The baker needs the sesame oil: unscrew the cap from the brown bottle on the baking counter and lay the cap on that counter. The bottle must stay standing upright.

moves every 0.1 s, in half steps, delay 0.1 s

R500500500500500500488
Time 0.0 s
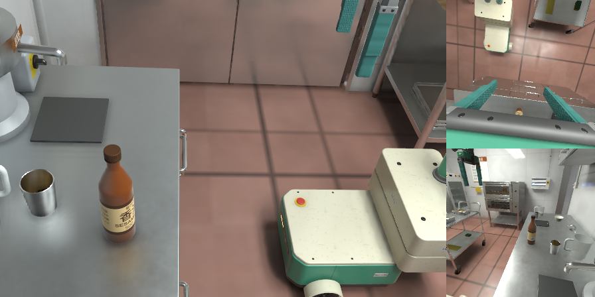C543 R567613437500600500506500400128e517569516

R493502499500504500500
R480504496500512500488
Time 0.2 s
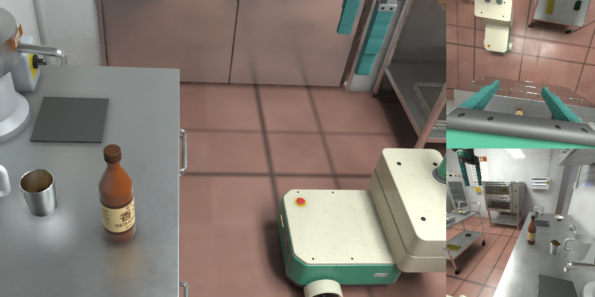C543 R566613437500600500505500400116e517569516

R457508492500524500500
R432516487500540500488
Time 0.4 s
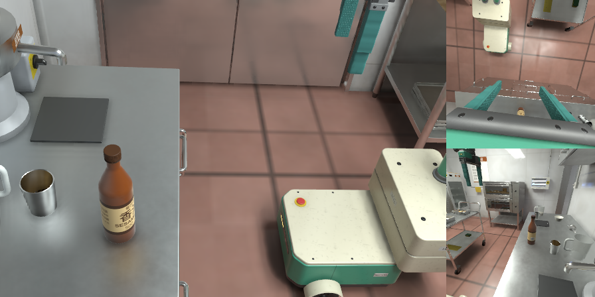C543 R564613437500600500500500400104e517569517

R409522483500550500500
R396524480500552500488
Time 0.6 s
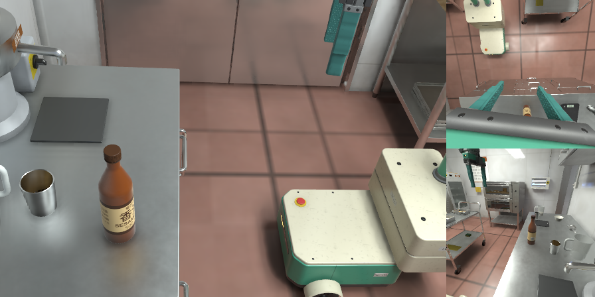C543 R556615435500600500483500401092e516570519

R388526478500550500500e492508519
R385528478499550502488e493508515
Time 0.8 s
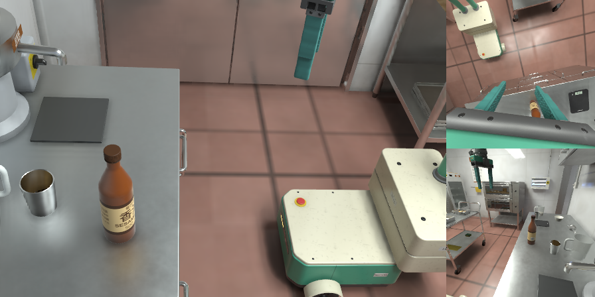C543 R544618433501600500465501407080e515571521

R385528478499552502500e494510508
R385530478499552502488e494514498
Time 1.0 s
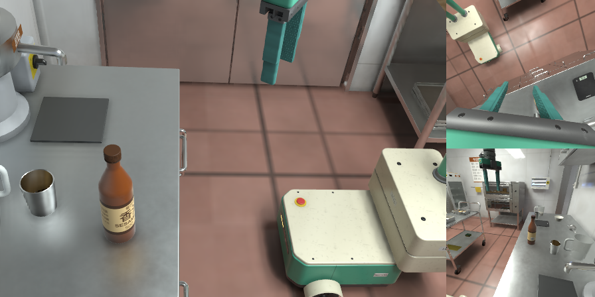C543 R532621430501600500448501415068e514572523

R386532477499552502500e495516490
R386532477500550503489e497518485
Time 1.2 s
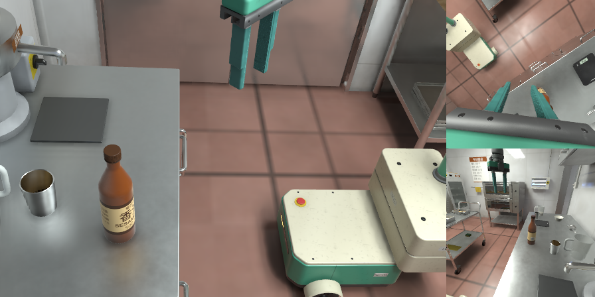C543 R519624428501600500432501427056e514574522

R388534478500550503500e498518477
R388536478499550502488e499522470
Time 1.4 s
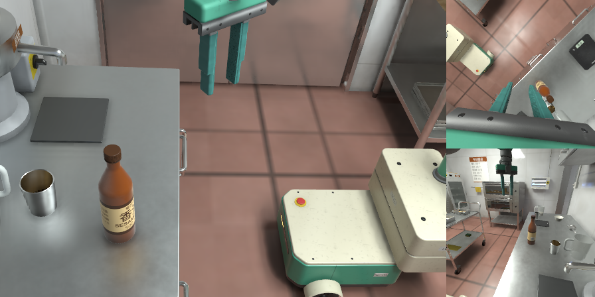C543 R507628426501600501420501441045e513576521

R388538478499552502500e501526464
R389540476500552503488e505528454
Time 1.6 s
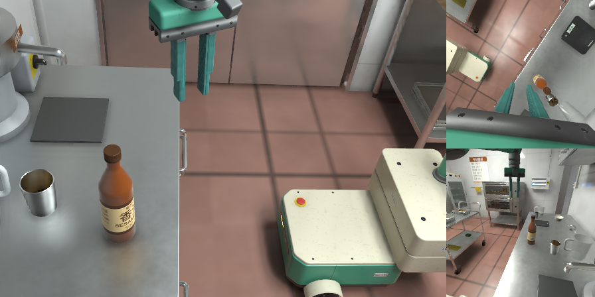C543 R495632423501600500410501457033e513578517

R392544476500552503500e507532446
R393550477500550503500e511538438
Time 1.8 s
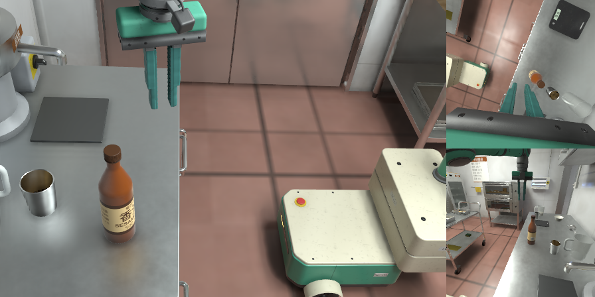C543 R481638420501600501402501480021e514583509

R409554480500546503500e512538442
R432552484499538504500
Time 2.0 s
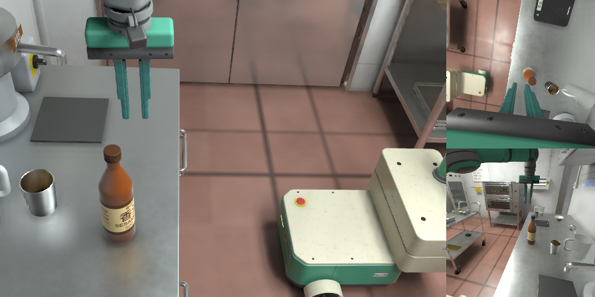C543 R472642419501600501400501494021e515586505

R458542491500526503500
R480532493499516502500
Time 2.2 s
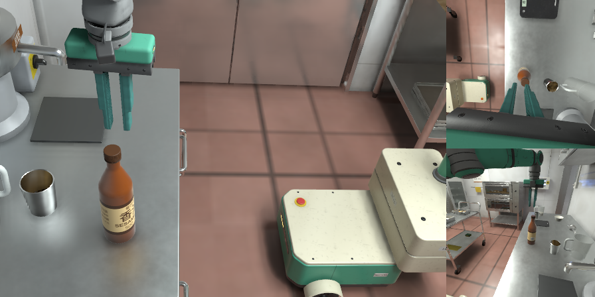C543 R466647418501600500400501507021e516590500

R494518495499508502500
hold
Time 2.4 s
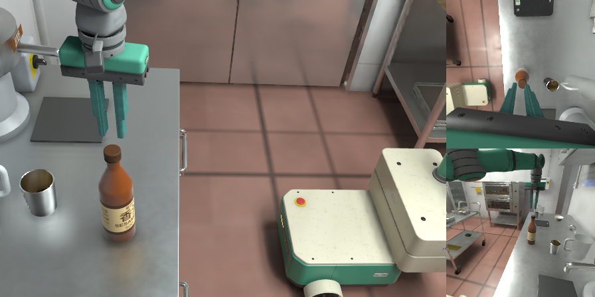C543 R464650417501600500401501512021e517592497

hold
hold
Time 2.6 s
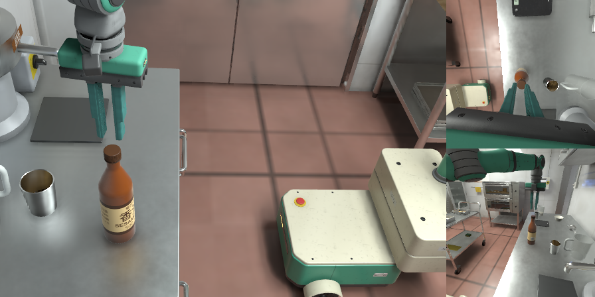C543 R464651417500600500401500512021e516593498

R501500498
R503500497500500500500
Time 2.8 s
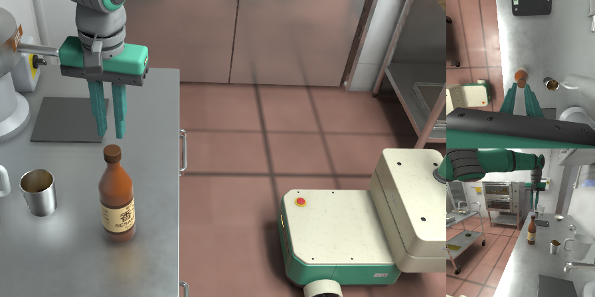C543 R464651418500600500401500512021e516593498

R503504497500504500500
R500518503500514500500
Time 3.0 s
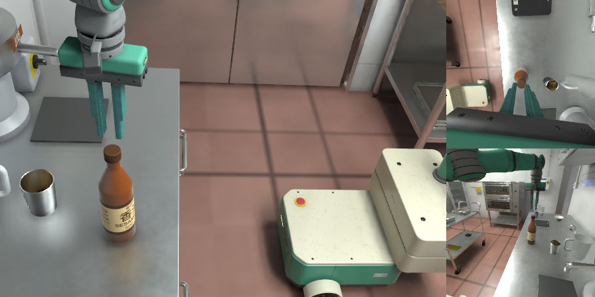C543 R464651417500600500401500513021e516593498

R495534509500524500500
R490544515500518500500
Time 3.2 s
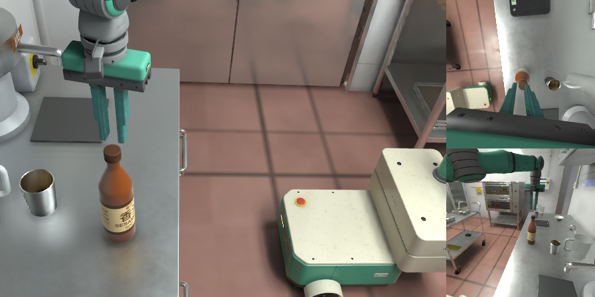C543 R465653417500600500402500519021e516593498

R491544511
R494540508
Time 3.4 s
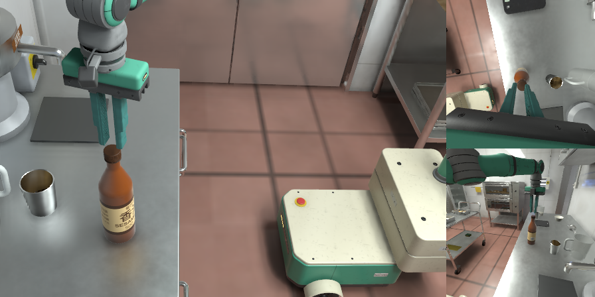C543 R463659419500600500403500524021e514597501

R497534503e495510506
R500524500
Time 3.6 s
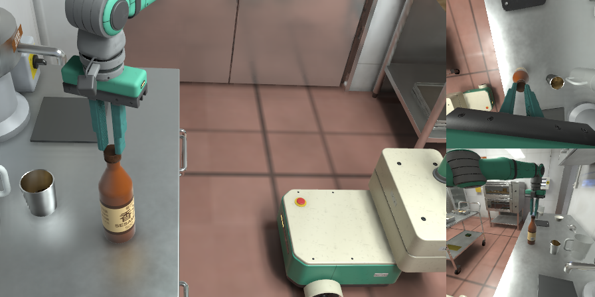C543 R463662419500600500403500524021e514598501

R500524500
R500532500
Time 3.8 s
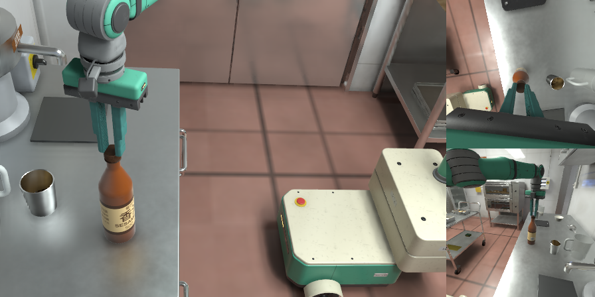C543 R463663419500600500403500524021e513598502

R500538500
R500540500
